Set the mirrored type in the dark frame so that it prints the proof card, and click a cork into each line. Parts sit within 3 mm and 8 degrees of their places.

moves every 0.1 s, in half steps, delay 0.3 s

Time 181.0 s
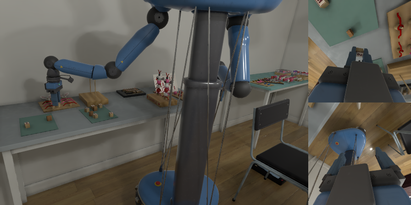C520 R610609578500600500600500509094e617565499 L370607514500600500495500600023e448556525

L509500509500498500500 B500500500
L526494526500496500500
L547490548500494500500
L565490565500490500500
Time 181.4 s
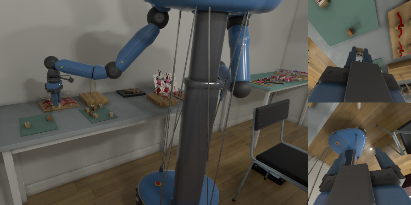C520 R609609577500600500600500509094e617565499 L370608514500600500494500600023e449557525

L580494585500488502500
L589494601501486504500
L592494608503484507500
L592494612503484509500
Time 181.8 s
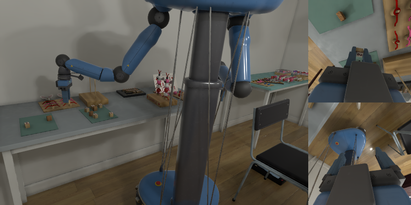C520 R610609578500600500600500509094e617565499 L384606529499600499487500599023e462565531

L589494617505486509500
L585496619507486505500
L582496620508486503500
L580496624508486501500
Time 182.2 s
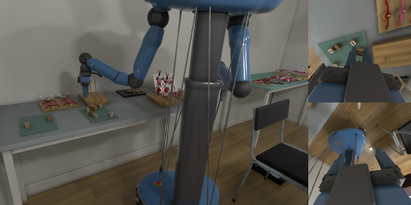C520 R609609578500600500600500509094e617565499 L404604554492600501476497597023e482573538

L577498626508486499500
L575498627509488497500
L575496627507488495500
L577498626505486493500
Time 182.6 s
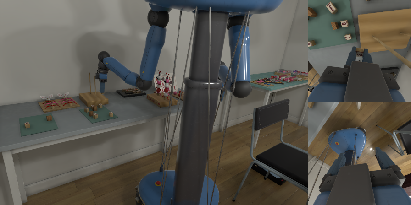C520 R609609577500600500600500509094e617565499 L421604581490599505466492594023e491575541

L577502626503486492500
L578506622499488492500
L577510615495488491500
L570514606495488491500
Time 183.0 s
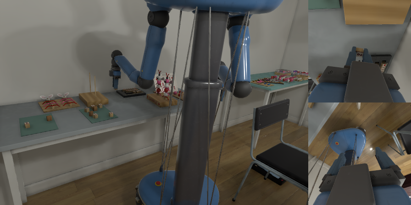C520 R609609577500600500600500509094e617565499 L438603609493600507456491589023e491574549

L557520588495490493500
L545526572495492495500
L531534558497494495500
L520540542
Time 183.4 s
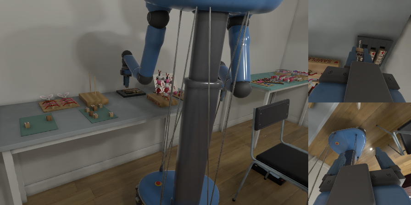C520 R609609578500600500600500509094e617565499 L453607632498600502449497586023e490570562

L510534524500498500500
L505524509
L502512502
hold
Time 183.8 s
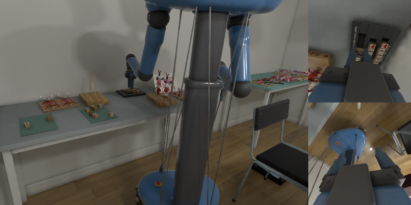C520 R609609578500600500600500509094e617565499 L459615641500600500446500584023e490567569

hold
hold
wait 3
L502506500
L502514500
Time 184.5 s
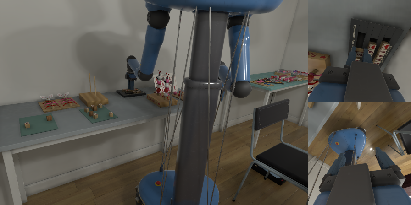C520 R609609578500600500600500509094e617565499 L459616642500600500446500584023e490567569

L502520500
L500522500
L502522500
L504520503
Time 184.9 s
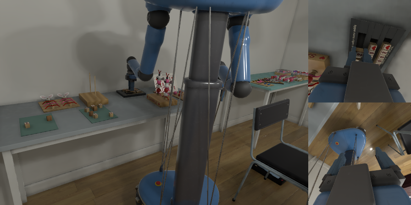C520 R609609578500600500600500509094e617565499 L459619642500600500446500584023e490568568

L506512503
L507504505
L509502506
L511500506
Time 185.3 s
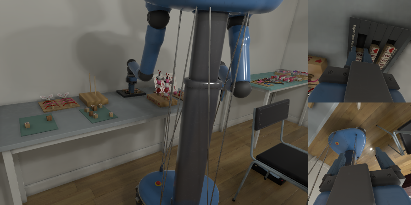C520 R609609578500600500600500509094e617565499 L460623642500600500446500584023e490568568

L507500505
hold
hold
hold
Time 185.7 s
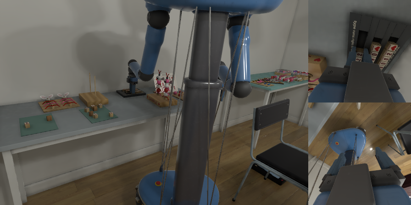C520 R609609578500600500600500509094e617565499 L462624643500600500446500584023e491567569

hold
hold
L502500500
hold
hold
L502500500500500500510
L502500500500500500509
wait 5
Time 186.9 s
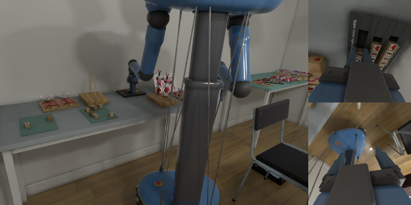C520 R609609577500600500600500509094e617565499 L462624643500600500446500584023e491567569

hold
L498496500
L498486500
L498472498
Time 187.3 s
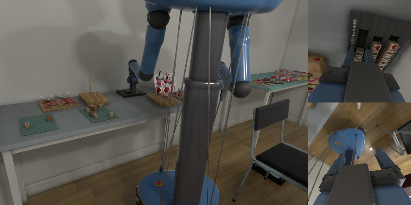C520 R609609578500600500600500509094e617565499 L462624644500600500446500584032e491567569

L492456485500504500500
L483446467500510500500
L467450440500516500500
L453458414502522500500
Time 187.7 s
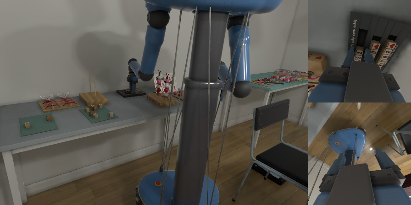C520 R609609578500600500600500509094e617565499 L462619643500600500446500584032e491568568

L437468397506528503500
L426478389505532505500
L425486387503534509500
L423490387503534509500
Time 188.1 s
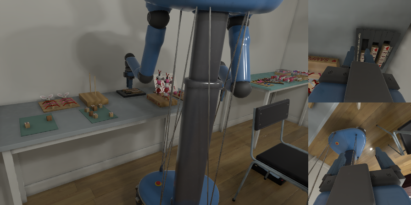C520 R609609578500600500600500509094e617565499 L453609628499600502459498591032e491572557

L425494385501534508500
L425496383497534508500
L426498381495534507500
L426498381493534507500
